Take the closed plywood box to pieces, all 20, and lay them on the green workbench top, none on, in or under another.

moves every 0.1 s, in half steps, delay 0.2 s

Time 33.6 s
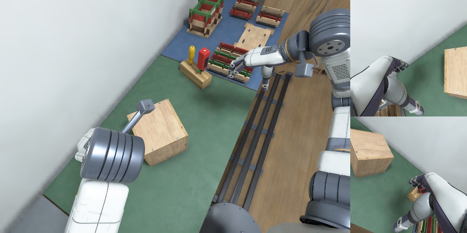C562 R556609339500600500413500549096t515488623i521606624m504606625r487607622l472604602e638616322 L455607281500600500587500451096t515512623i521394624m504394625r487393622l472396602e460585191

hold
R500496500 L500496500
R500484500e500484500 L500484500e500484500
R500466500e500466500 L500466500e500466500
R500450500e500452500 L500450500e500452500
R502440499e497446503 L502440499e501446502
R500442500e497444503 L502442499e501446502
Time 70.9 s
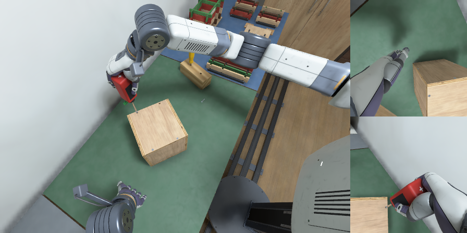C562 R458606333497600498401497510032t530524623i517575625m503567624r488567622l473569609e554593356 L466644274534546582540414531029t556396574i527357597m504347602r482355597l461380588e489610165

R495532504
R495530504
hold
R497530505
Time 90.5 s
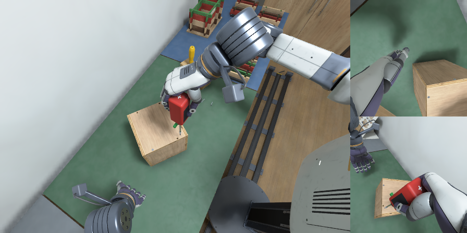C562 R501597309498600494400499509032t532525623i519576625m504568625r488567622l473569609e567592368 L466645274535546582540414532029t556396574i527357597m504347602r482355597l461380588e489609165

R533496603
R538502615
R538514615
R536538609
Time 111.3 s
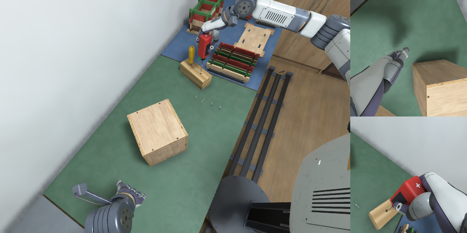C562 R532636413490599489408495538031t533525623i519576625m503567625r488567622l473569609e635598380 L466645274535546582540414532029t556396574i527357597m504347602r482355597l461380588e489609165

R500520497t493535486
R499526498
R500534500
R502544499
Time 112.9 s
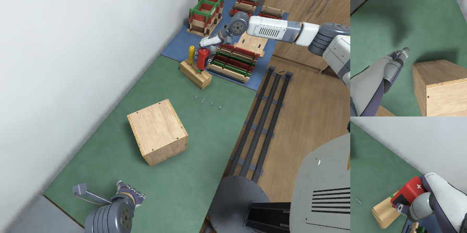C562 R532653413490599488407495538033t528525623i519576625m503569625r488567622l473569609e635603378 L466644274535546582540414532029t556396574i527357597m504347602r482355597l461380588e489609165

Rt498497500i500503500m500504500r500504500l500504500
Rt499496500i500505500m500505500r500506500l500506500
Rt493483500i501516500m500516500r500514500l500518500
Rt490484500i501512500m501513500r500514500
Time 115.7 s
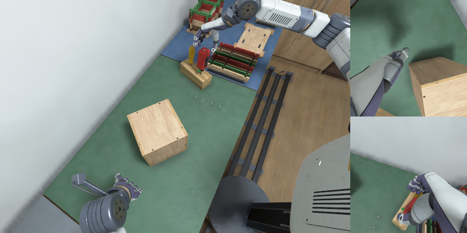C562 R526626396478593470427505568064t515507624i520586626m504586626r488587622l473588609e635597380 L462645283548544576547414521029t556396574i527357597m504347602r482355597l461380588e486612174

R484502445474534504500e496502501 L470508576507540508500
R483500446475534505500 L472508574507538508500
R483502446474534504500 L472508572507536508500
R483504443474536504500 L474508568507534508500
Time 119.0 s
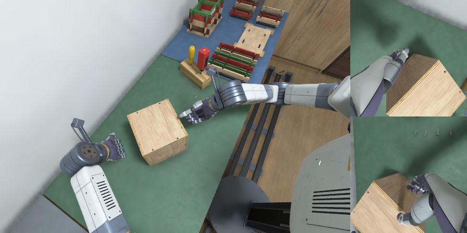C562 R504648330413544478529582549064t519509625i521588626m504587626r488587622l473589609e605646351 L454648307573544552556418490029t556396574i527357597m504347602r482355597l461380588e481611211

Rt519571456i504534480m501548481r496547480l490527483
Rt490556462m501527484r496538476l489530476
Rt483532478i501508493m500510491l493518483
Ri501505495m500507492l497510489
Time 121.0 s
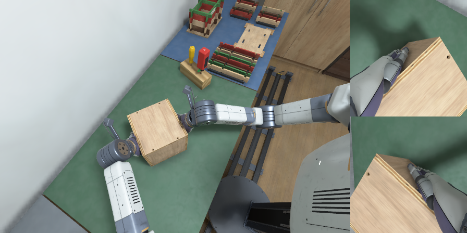C562 R484661321413544479530582549030t558603574i527644597m504654602r482645597l460622586e591655328 L469660314572544554556418492029t555396574i527356597m504346601r482355597l461378586e486619210

Rl500501498 Lt500501501r500501501l499499497
R491492489500500500500t503498501i500500498l500501497 L527494513498506501500r500500499l499499497
R498486489500504500500i500501497l499501497 L534488515498510501500m500501501r500500501l499499496
R512480487500510500500l499501497 L547484518498518501500t501501502
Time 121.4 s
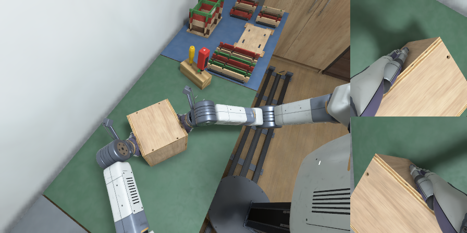C562 R484661321413544479530582549028t553605574i527642599m504653602r483645597l461622586e591656328 L469660313572543554556418492029t555396574i527356596m504346601r482355597l461377586e486619210

R525478486500516500500i499501497l499501496 L559480520500524503500t502501502i499501501
R538480483503524500500t505498500l499501495 L571482521500530503500m500502502r500501500l500501502e498490525
R545486482503528500500i499498500l499500497 L576488521501536504500t502502501i500501502m501502502r500501500
R548490480502532499500i500499499l499501498 L582492522501540504500m501502502
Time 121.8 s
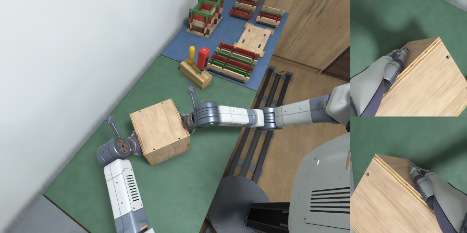C562 R489659321411543487533583545030t553605575i527644596m504654601r482646596l460624584e594658325 L474659314577543547554417487029t554395574i526356596m504346601r482354597l460377582e485619212

R548492482500532497500t504499500i501502496m500499502l500500502e511518443 L583494523500540503500r500501501l500500501
R548492482500532497500i500500499l501499504e513520417 L586494523500540503500t502501502m500502503
R546494486503532497500i500501500m500498503r500498502e514520403 L586494521500540503500r499500499
R539498487503528497500i500502500m500497503r500497503l500499501e511514409 L581496517501536504500r499500499
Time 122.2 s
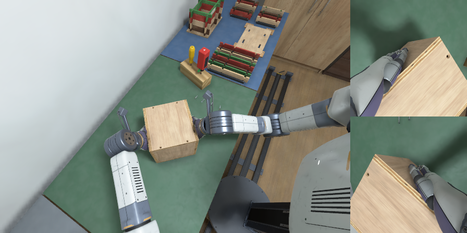C562 R500659319410543506542583537031t556604574i527644593m504655600r482647595l460624582e600662315 L484659316585542530550417476029t553395574i527356597m505347601r483355598l460377585e486618218

R529502491503524497500t503498501i500501501m500496504l500499502e507508423 L571500515501530504500t504502501i500501501r499500498
R516504494500516497500i500498504r500497504l500498502e503502442 L559504513501524504500t505502501m500502502r499500498
R503504497502510499500t502498501i500498503m501497502r500497504e496498461 L548504509500518503500i500501500r500500498
R494500500m501498503 Lt504503501i501502501r500499496
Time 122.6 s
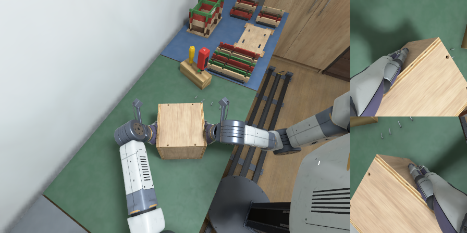C562 R511660318413543524549583528031t556604574i527645595m504654601r482646596l460624584e606664300 L495659318589543513545417466029t555396574i526356597m504346602r482355598l460377585e488618223

Rm500498503r500497503l500498502 Lt504503501i501501500r500498495
Rt502499501r500497503 L528498502501506502500t503502501i500502501r499497494l500499499
R484494500500498497500i500499501m500499501r500497503 Lt502501501i499501499r500500501
Rm500499501l500498502 Lt504502501i498501500r500502504
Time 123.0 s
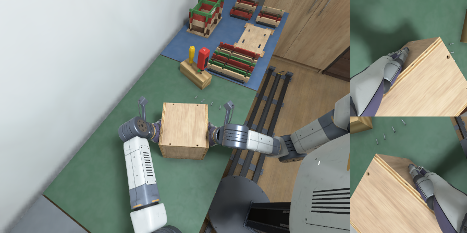C562 R512661318413543526549583528030t555604574i527644596m505654602r483645597l460623585e608664297 L496660318590543511544417466030t556397574i528356597m505346602r482354594l460377585e488618224

Rt502499501m500498501r500497503 Lt502502501i499500497m499502503l500500499
R484496500m500498502l501498502 Li499500498
R494498500m500498502l501499502 L518500503t501501502i499498495l500501500
R509500498m501498503r501497503 L504502505t504502502i499497495m499502502r500501502l500501501
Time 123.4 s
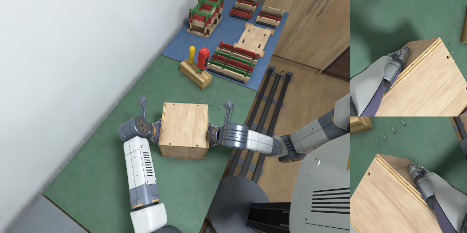C562 R512660318414543526550582527030t558603574i527644597m504653602r482644598l460622586e607664297 L496660318590543511544417465031t556397574i527356595m505346601r482354596l460377585e488618224

R530502501499494498500t501499501m501498502r501497504e530502492 L483502502500500503500t503502501i500500501m499503503l500500499
R551502507499488498500r501497503l500501500e555502484 L459504496500492503500t500500501i501500502m500502502
R567502516499480498500t498501500m500501499r500501499l500501498e578502496 L439502487500480503500t497498500i501501503m501500500r500500499
R573500524499470498500m499502498r500503497e592498524 L429500479498470501500t495497499i500502503m501499498
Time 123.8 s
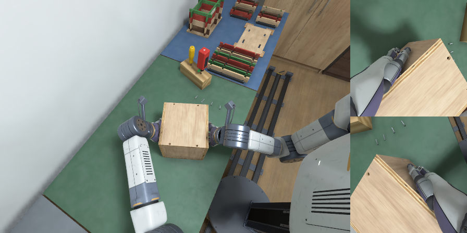C562 R517661318413544523549582529030t558602575i527643597m505651604r483641601l461622587e612664296 L493660319589543511544417466032t560399575i527354594m504348604r482355598l461379588e488618225

R559500531496462498500r500503497e578496551 L444500472496462501500t498499499m500499498r500500499
R531500536493460498500t501500499r500502498l499502497e550494565 L473500468493460498500t499499499
R506498540493460498500t501500499e520494570 L498500467493460498500m500499499r500500501
R494498539493460498500t499501500e505492570 L508498467493460498500
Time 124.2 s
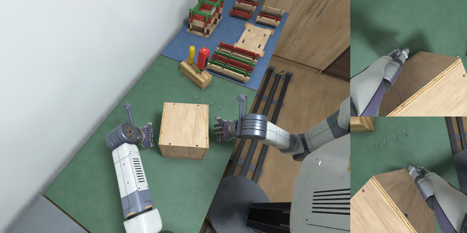C562 R528661322411545501542583537030t556603575i527643597m504653602r483644598l461620588e627664303 L482661315585544530551417478029t556396575i527356596m504347602r482355597l461379588e486618217

R490500540493458498500e498490571 L511500467492458497500
R487500537492460497500e489490570 L515500469490460495500
R483498538490460495500e483484581 L515500471489460494500r500500499
R480500535488462492500t501500500e475478585 L516500476491462492500
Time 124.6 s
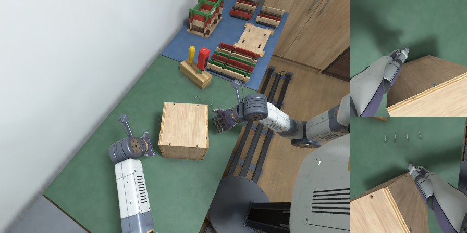C562 R526661329414546476533584543029t556604574i527643597m504653602r483645597l461621588e627662316 L484660309575545549553415497029t556396574i527356596m504347602r482355598l461379588e485620204

R478500535487462490500t500500499 L517500477489462491500r500500499
R475500532488462489500t501500500 L519500476488462489500
R472498532488460489500t499500500e454474569 L519500476488462489500r500500501
R472500529488462489500e457464579 L519500479487464488500
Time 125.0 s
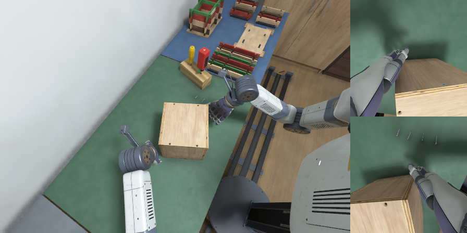C562 R523661334424547455527586543030t557603574i527643597m504653602r483645597l461621588e621658331 L486661306564545562548413514029t556396574i527356596m504347602r482355597l461379588e486621197

R471500528488462486500e457454585 L519502479485464486500
R468502525488464484500t498501500e450448583 L520500483487464485500
R466500522488464484500e442446574 L519500486488464484500r500500499l499498497
R464502520489466481500e437446565 L519502486490466482500r500499499
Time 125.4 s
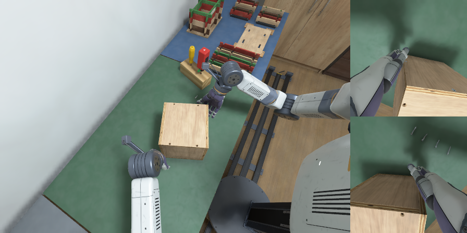C562 R518661338442548434523587543030t556603574i527643597m504653602r483645597l461621588e612650346 L490661302551547572535412532029t556396574i527356596m504347602r482355598l461379587e487622193

R463500519489466481500e429444556 L521502485490466479500r500500499
R463502516490466479500e424442547 L519502486490466479500
R461502510492466478500e421440537 L521500490492466478500
R461502504493466477500e414440526 L520500496492468478500
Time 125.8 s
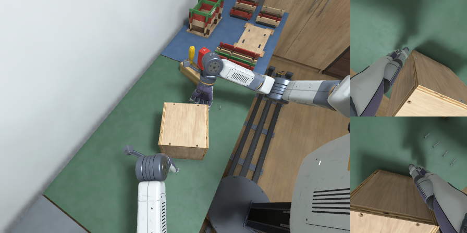C562 R512661341465548419524588541029t555604574i527643597m504653602r483645597l460621588e599640357 L493661299539546579516411544029t556396574i527356596m504347602r482355597l460379588e488624191

R461500497495468478500e412440515 L521500500493468477500
R462500493495470478500e412442505 L522498505493470477500e532548512
R468500493496474480500e422448498 L521498506496476480500e565590526
R475500495497482484500e439460494 L514502504497482484500e587608536
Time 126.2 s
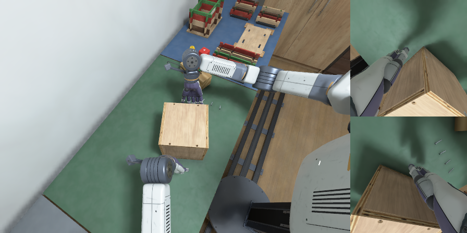C562 R506661342491546412528586543029t555604574i527643597m504653602r483645597l460621588e583628360 L496661299528546584493413549029t556396574i527356596m504347602r482355597l460379588e491627191

R485498497499488490500e462474496 L506502500499486490500e573580530
L502502499
R499500498
hold
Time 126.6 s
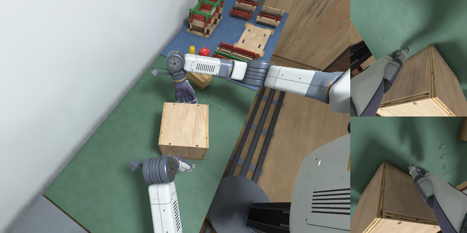C562 R502661341506545411531584544029t555604574i527643597m504653602r483645597l460621588e574623360 L498661299523545586478416549029t556396574i527356596m504347602r482355597l460379588e503643196

hold
R500506484e504500502 L502506517
R498510467e504498505 L504510536
R496512453e504496505 L507510552
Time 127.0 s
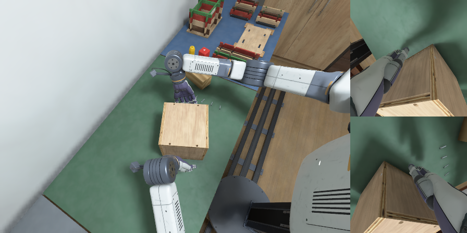C562 R502661340506545411531584545029t555604574i527643597m504653602r483645597l460621588e574623360 L498661300522545587478416549029t556396574i527356596m504347602r482355597l460379588e503643196

R495508449e501494504 L507508557
R495504454e500494503 L505504551
R497502463e497494503 L503502540
R498500473e497494503 L502500527
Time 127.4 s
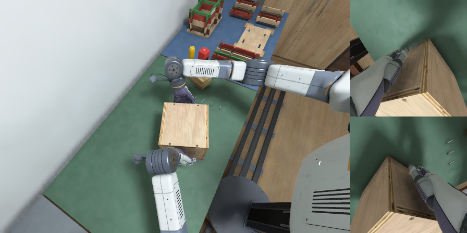C562 R501663332506545411531584545029t555604574i527643597m504653602r483645597l460621588e574622360 L499663309522545587478416549029t556396574i527356596m504347602r482355597l460379588e503643206

R499500477e497494503 L502498524l500499498
R499500480 L504498523l500499498
L504498523t501501501r500501502
R497500479l499501498 Lm500501501
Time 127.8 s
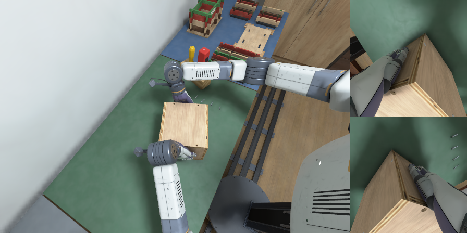C562 R501663329505546411531584545029t555604574i527643597m504653602r483645597l461622586e574620361 L499663312522546586478416550029t555395574i527356596m504346601r482355596l460378586e503642208

Rt501499501l499501498 Li500501501r500501502l500500498
Rl499501497 Ll500500498
R499496477500496503500l499501497 L506494519501502502500m500501502r500501501l500500498
R500490476500496506500m501500501r500499501l499501497 L506488516502504506500r501502501l500500498e506504519
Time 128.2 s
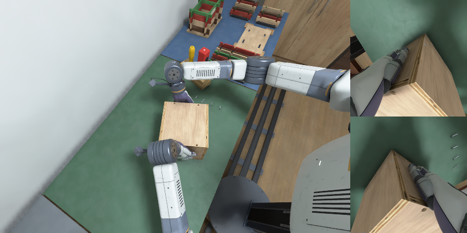C562 R501663329504545411532584544029t555604574i527644596m504654601r483645597l461622586e574620361 L499663312521546586478416550029t555395574i527356596m504346601r482354597l460377585e503642208

R502482472500498513500t501499502l499501497 L508478512503506513500t502502501i500501501l500500497e506504516
R507472465503500521500l499501496 L509468508504508520500m500501501l500499496e503502513
R511464461505502530500m500499501l499502496 L514460501505510527500m500500501r500501501e495494507
R515460456506504534500t502498502 L517456498506512534500t501501501i500501502r499500501l499500497
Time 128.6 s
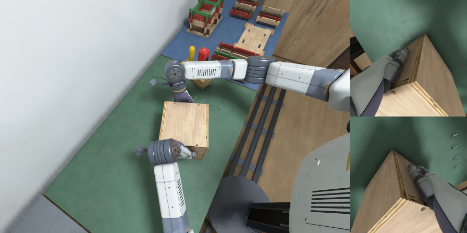C562 R501661328500546411527586544030t556604574i527644596m505654601r483645597l460623585e578621363 L499661312520546586484415549030t554396574i527356596m505346601r483354596l460377583e504644208

R518458453507506539500t501498502m499499501l500500501 L520456496506514540500t503502501m499501501l500501502
R518460453507506542500m499500500r499499501l500498503 L519458494507514542500t503502501m499502502r499502503l500501503e492492497
R519466452508506543500i500499501m499499501 L520462493507516542500i499502502m499503503r499503504e506504498
R518472450510504542500m498500499 L520468493508516540500t504502501i499502502m499501501e517514498
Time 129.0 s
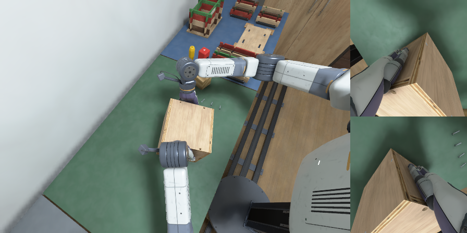C562 R504655325485547413512588546030t555604574i527644596m505654602r483645597l460624583e591623368 L501656309514547587504412547030t555396574i528356596m505346601r483353596l460377582e503643204

R518476450511506543500t501499501i500499502m498499500 L522472492510516542500t505502501m499503502l500501502e524520498
R517480449512506542500m498500499 L520476493510514542500m499501501r499503503e528522492
R517486449512506542500m498499500r500499502l501500501 L521482490510514542500t501501501m499502502l500501502e534524487
R517490449512506542500i500499500m498500498l501499501 L521488490511514541500m500501500e537526479
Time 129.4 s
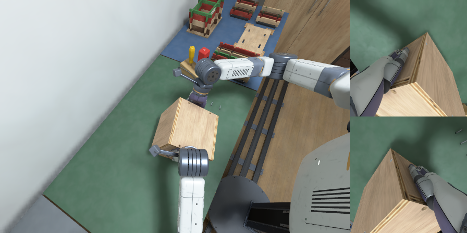C562 R507651320464546418490585552030t554604574i527644597m505654602r482645597l460623585e605625370 L503651304508545589534415540030t558397574i526357597m504346602r482355597l460377585e507647200

R517496446514506541500i500499501m499499498l500500501 L521494490511516541500m500502501e542528472
R515498447514506541500m499501496 L521496490511516541500t501501501i500501501m500501499r501502502e545526466
R514502446514506541500i500499500m500503494r501499501 L521500490512514542500m501500498e550524457
R514508446517506541500m500500498 L521506490514514541500m501499497e546518450
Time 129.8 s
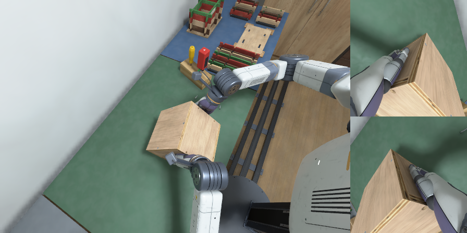C562 R509650316450541424475577558029t553604574i526643597m503653602r482645598l460623585e616628369 L504650300504541591554423532029t555396575i526357597m503347603r481355597l460377585e516651191

R512512447517506541500t503498501i500499501m501500501r501499500 L519512489514514541500m502498496l501500501
R511516446518508540500i501500499m501500502r501500500l501497503 L519516489514514541500m502498495
R508520445518508540500i501500499m501500502r500498501l501500500 L518520487514514541500t502501500m502497494r502502502l501500500
R507524447521508540500t503499501i502500499m500498503r500498501l501499501 L518524487517514541500i501501501m501498496l501503503e553502439
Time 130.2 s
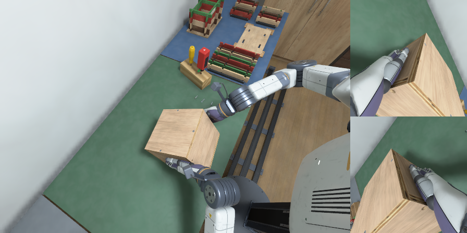C562 R512654310434532432460562568030t552605574i525643597m504655599r482645597l460622586e627635362 L506653294501532595576439520030t555396575i526357597m504345601r481355597l460377585e523653177

R507530447522508541500i502500498r500499501l500501499 L518530487517514541500m500501502r502502503l501504504e566504445
R507534449522510541500t505498501i503500498r500500501l500501499 L518534490517514541500r501503503l500501500e584510454
R505534451521508537500t506496502i503500498r501500500l500501498 L516532491517512538500t503501501m499503504r501502503l501500499e592512466
R503534455519508531500i503501496m501499502r501498502l500499500 L516532494516510534500e599516480
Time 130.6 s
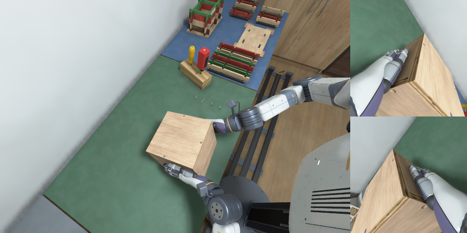C562 R514659305425523439452545576029t553605574i525644596m504654601r482645596l460624585e638646347 L506659290501523597589455510030t554395574i526357597m505344599r483355597l460378586e534652164

R500528460515506524500l500500499 L517526498511508525500t504502501l501499499e590518497
R495524467512504516500t504497502i502502494r500498503l499500500 L514524504507506518500t501501501m500500501r501501501l501500498e573516508
R492516472508502509500t502498502i499499501m500498502 L511518509503504510500r500503502l501499498e549516514
Rt502498502i498498504m500498502 Lt501501501r500502502l500500498e526512515
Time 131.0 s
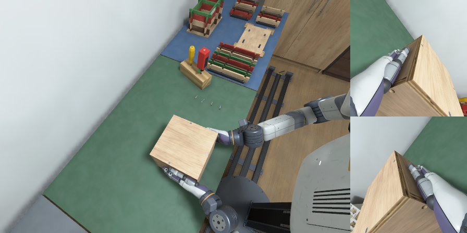C562 R516665301417513445450527582032t557603574i529645592m505655601r483646596l461623585e647653328 L508665286503514599596473500030t557396574i527357597m504346601r483355598l461378586e550653159

Rt503497502i498498504l500500499 Ll499500497
Rt503498502i499498504m499498502r499497503l500500499 L510500518500502500500t502501501m500500499r499502502
Ri500499502l500500499 Lr499501501l499500497
Rt503498502m499498503l499500499 Lt500501501m500501500l500499500
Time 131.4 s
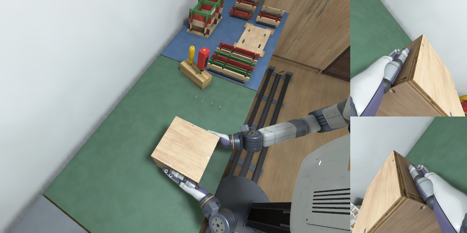C562 R516667300417512446449525583031t555604574i527644595m505654601r483646597l460623585e648654324 L507666285503513599597475500030t558397574i527357597m504346602r484356598l461378586e554654159

R490498482m499498503l499500498 L510500515t499500502l500498500
R496498493r499497503l499500498 L505500506t499501502m500500501r499502502l500500501e508504506
R505496506t503497502m499497503l500501497 L496498493l500501501e510498497
R516488531503498497500m499497503r499497503l500502496e516482528 L484492469497500500500l500501501
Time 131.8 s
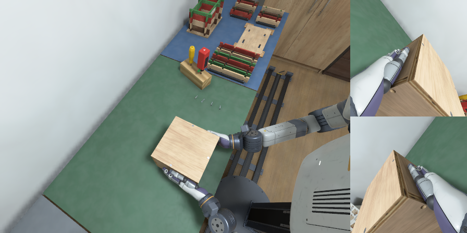C562 R516667300417512446450525583030t557604574i527644596m504654602r482645597l460623585e648654325 L507666285504512599597475499030t558397574i527357597m504346601r483355597l460376584e554654159

R526476557506498495500t501499501m499498502r500497503l500503495e526468549 L467478446499500496500t500501501r499501501
R520456575514496488500t498502499m500501499r500501499l500502497e509446603 L462466440496502483500t500499499i500499500r500499499
R508440580523494480500m501502498r501503498l500501499e482422648 L464458452494504471500t499499499i500499499
R495428580527492474500t497502499 L468458466490506461500r500498499e389426451
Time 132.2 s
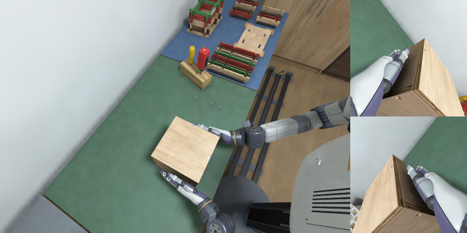C562 R519664307418515445449524583031t559602576i527643597m503651604r482642600l460623585e651649334 L504664279505513599596474499031t557398576i527357598m504346602r482357599l460377585e549648152

R490428577531490471500t498501499 L471458475490506458500r500499499e398426461
R492426573532490470500t501500499m500500499l500501498 L473454475492508457500
R491426569532490470500t500500499 L475450471492508457500
R491426569529490470500 L473440468492508457500
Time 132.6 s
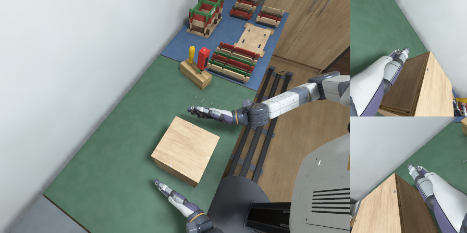C562 R519650323426541446448517584029t556604574i527643597m504653603r482645598l460624584e642630362 L498655272513517598585447498030t555396575i527356597m504346602r482355598l460377585e528634143

R488426569529488470500t499500500l500501499 L471430469490506458500
R486426570529488470500 L470420468490506458500
R488426571529490470500 L471414467490506458500
R492430573529490470500l499501498 L472412464492506460500
